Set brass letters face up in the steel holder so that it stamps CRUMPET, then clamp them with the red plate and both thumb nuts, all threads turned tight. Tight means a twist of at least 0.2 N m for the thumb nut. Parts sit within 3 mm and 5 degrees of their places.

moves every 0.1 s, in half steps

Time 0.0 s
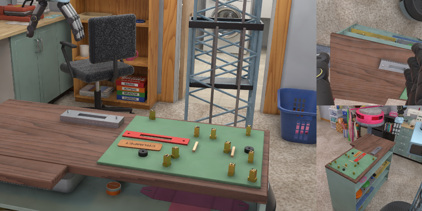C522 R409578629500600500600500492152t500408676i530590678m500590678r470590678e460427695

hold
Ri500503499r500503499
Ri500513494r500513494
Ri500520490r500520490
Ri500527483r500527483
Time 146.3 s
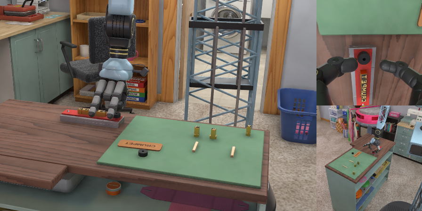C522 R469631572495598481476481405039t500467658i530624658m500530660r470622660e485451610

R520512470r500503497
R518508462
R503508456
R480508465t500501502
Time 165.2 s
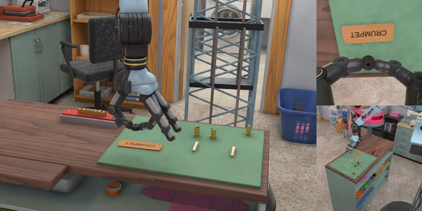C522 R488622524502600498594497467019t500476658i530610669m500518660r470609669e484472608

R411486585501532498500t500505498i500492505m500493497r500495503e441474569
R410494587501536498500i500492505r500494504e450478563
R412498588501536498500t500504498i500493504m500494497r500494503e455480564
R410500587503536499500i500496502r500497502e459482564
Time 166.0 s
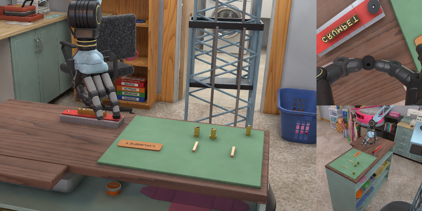C522 R449620562502600498564497423019t500476658i530597675m500519660r470600675e465463637

R410502587502534501500i500497501r500498500
R414510584502532501500r500497501e472510563
R424528574500522500500r500496502e473532561
R437546561500512500500e482544541
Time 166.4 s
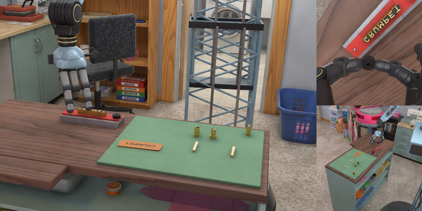C522 R430623580501600497545497411019t500476658i530594676m500519660r470597675e459466651

R464552536e489546517
R489548512
R500528500
hold
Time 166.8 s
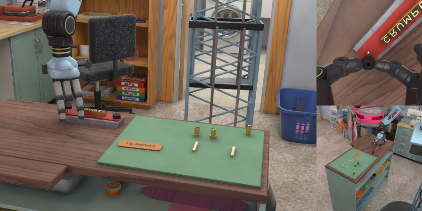C522 R425632585502600498543497410019t500476658i530594676m500519660r470595677e458474653

hold
hold
R503500499
R504502501
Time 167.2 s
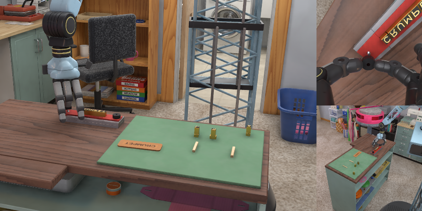C522 R426632585501600498543497410019t500476658i530594676m500519660r470595677e458474652

R508502503
R509502504503500499500
R511504505
R511506502
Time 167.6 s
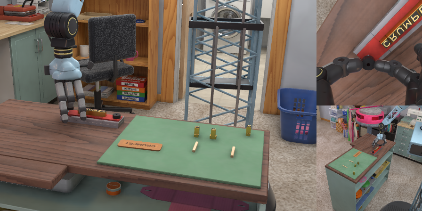C522 R427633586501600499543498410019t500476658i530594676m500519660r470595677e458474652

R504506501
R502506501
R500506500
R500504500
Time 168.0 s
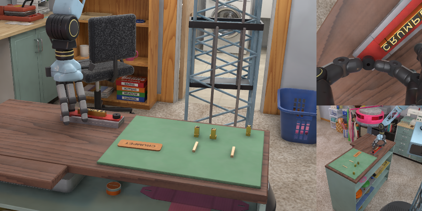C522 R428635586501600499543498410019t500476658i530594676m500519660r470595677e458475651

R500504500
hold
hold
hold
hold
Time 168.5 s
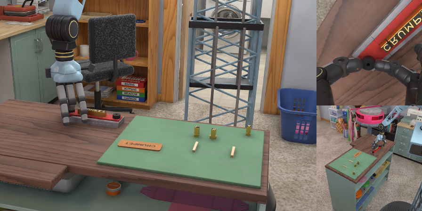C522 R428635586502600499543498410019t500476658i530594676m500519660r470595677e458475651

R502500501500538500500
R502502501500576500500
R502500501501590498500
R502500501501592498500t500505498m500493497e512486472
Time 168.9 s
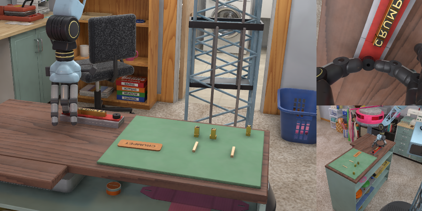C522 R428635586501600498499498400019t500476657i530594676m500519659r470595677e460472646

R502500501500594500500m500492497
R502500501500596500500
R503500499500598500500
R503500499500600500500
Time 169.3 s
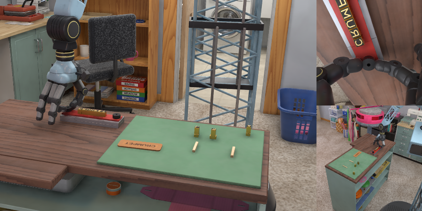C522 R428635586500600498432498426019t500477657i530594676m500519660r470595677e464469638

R503500499500582500500
R503500499502542501500
hold
hold
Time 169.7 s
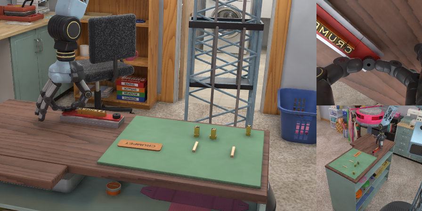C522 R428635586499600498410498457019t500477657i530594676m500519660r470595677e467467632

Rt500503499m500494498
R503498499t500501499m500497499
Rt500499500m500499500
Rm500500499
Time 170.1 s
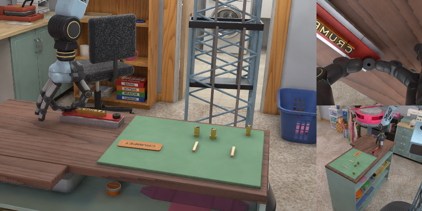C522 R428635586499600498410498457021t500476658i530594676m500520660r470595677e467467632

Rt500499500m500501500
R503498499t500499500
R503496499500490500500t500497500m500502500
R504492498499476504500t500494500i500509496m500507499r500509496e496490509
R503484499494448508500t500492500i500517491m500510499r500517491e491478520
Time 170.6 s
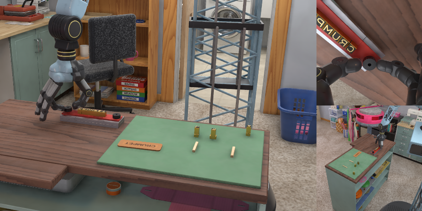C522 R428634585498600498414497449027t500473657i530596676m500524660r470597676e467466633

R503478502489420512500i500520488m500507500r500517490e483472537
R499476504484410513500t500497500i500516489r500513491
R499484504483414510500i500514490r500511492
R494494491487438505500i500510492r500511491
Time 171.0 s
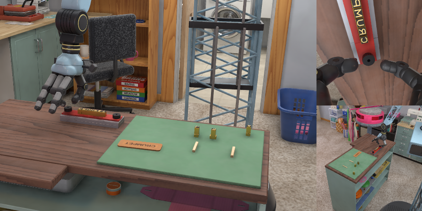C522 R428630586494599485461484409039t500468657i530618662m500531660r470616664e461461645

R491506477492466502500t500500501r500508493
R506512470496486499500
R521512468497496501500r500505496
R517508463
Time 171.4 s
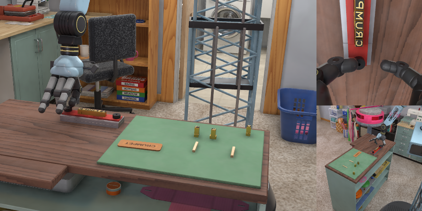C522 R429632580496598481477480405040t500468657i530624657m500531660r470621660e460466649

R504508459r500504497
R482508466r500501499
R470506480
R463506504
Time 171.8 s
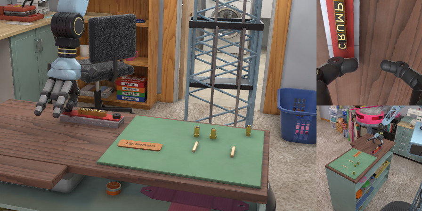C522 R427632574496598482477481405039t500468657i530624657m500531660r470624658e460469646

R466508523
R480508540t500499502r500502498
R496508545
R516506537
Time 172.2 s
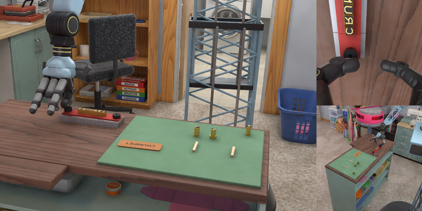C522 R423632580496598481477481405036t500471657i530624657m500531660r470623659e458469651

R530506523t500495503r500503497
R537506499t500494503
R535508480t500494503e511496473
R522508464t500494503e508510477
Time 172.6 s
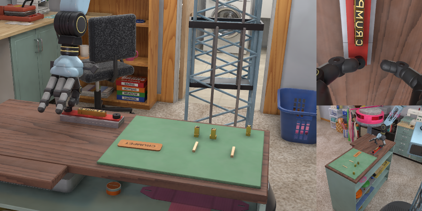C522 R429632580495598481477480405039t500469657i530624657m500531660r470622659e460466648

R504508459
R485508466
R472510481
R464510503t500499503
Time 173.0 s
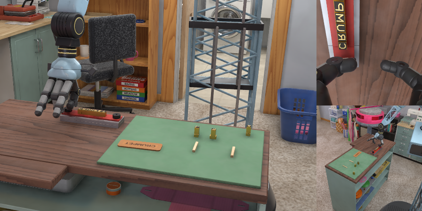C522 R427632573496598482477481405041t500466658i530624657m500531660r470622659e460470646

R464510524
R479510541
R496510545
R516508537
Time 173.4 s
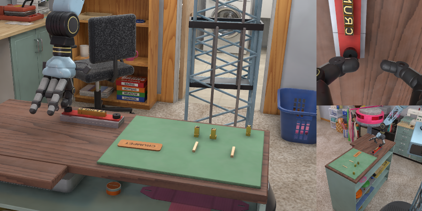C522 R423632579495598481477481405037t500470657i530624657m500531660r470622659e458470652

R532508524
R538508501t500494503
R533508479t500493503
R520508463t500494503
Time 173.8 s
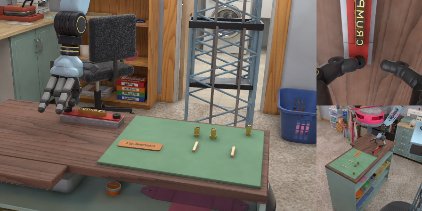C522 R429632581495598481477480405040t500467658i530624657m500531660r470622659e460466648

R505510457
R485510466
R470512480t500500502
R464510503
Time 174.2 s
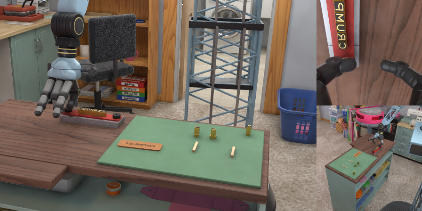C522 R427632573496598482477481404042t500465658i530624657m500531660r470622659e461469646

R464510524t500500502
R480510540
R493510546
R502510533
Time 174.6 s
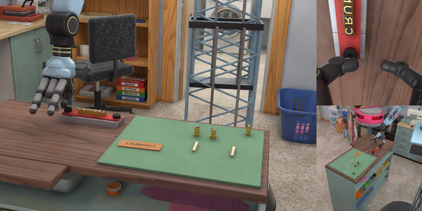C522 R423632579495598481477481405038t500470657i530624657m500531660r470622659e458470651

hold
Rt500495503
hold
R504508505t500494503
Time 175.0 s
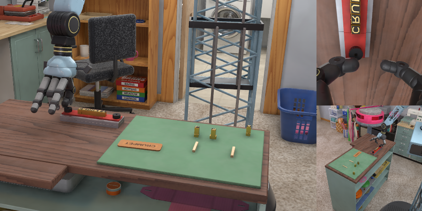C522 R423632581495598481477480405038t500470658i530624657m500531660r470622659e458469652

R516508508e499500502
R531508511
R540508498t500494503
R534508477t500494503
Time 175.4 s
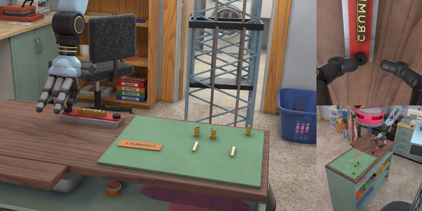C522 R428632582495598481478480405040t500467658i530624657m500531660r470622659e459467651

R520508463
R506510456
R484512463t500500502
R468512479t500501502
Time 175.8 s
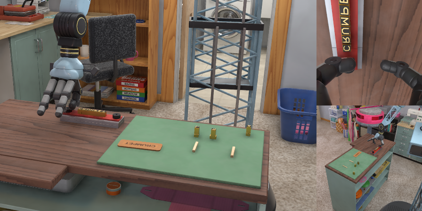C522 R429632574495598482477481405044t500464658i530624657m500531660r470622659e461468645

R463510504t500502502
R464510524
R480510540
R498510547
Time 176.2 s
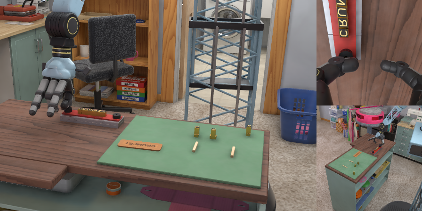C522 R423632577496598481477481405038t500469658i530624657m500531660r470622659e459471650

R518510538
R532508524
R536508500t500495503
R533508479t500494503
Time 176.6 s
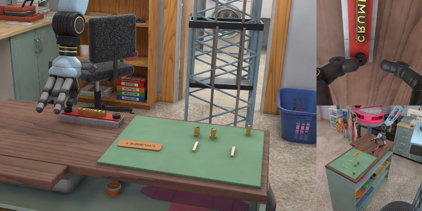C522 R427632582495598481477480405038t500469658i530624657m500531660r470622659e459467650

R520508463
R505510457
R485510466
R470510480e490536518
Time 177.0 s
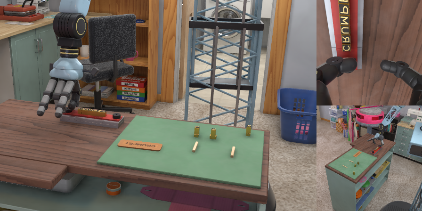C522 R429632574495598482477481404042t500466658i530624657m500531660r470622659e461468645

R464510503t500499502
R464510524t500499502
R479510541t500498502
R499508545
